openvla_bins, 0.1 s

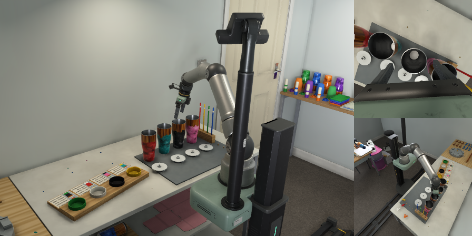R 12 -27 2073, -22 88 43, 33 -35 88, 101. Base. Camera 986, 2 -93 -38

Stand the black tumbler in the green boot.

128 128 128 128 128 128 234 128 128 128
